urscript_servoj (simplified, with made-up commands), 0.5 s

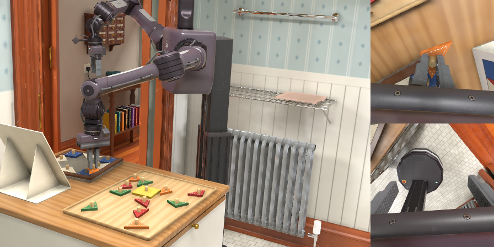R joints -41 142 60 114 -77 38 154, 423 -160 338, -4 3 -100, 10 -99 -4, 110. L joints 90 61 -110 90 -70 0 48, 482 364 76, 0 0 -100, 95 31 0, 11. Torso joints 785. Base. Camera 631 2052 682, -27 -93 -25, -96 27 5
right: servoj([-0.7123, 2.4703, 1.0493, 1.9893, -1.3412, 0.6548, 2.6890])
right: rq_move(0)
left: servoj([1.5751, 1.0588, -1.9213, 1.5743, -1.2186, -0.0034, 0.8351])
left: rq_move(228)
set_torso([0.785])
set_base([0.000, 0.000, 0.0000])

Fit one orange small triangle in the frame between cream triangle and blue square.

right: servoj([-0.7111, 2.4691, 1.0507, 1.9919, -1.3412, 0.6551, 2.6911])
left: servoj([1.5328, 0.7967, -1.8727, 1.4819, -1.2357, -0.0018, 1.1558])
left: rq_move(254)
set_base([0.000, 0.000, -0.0002])
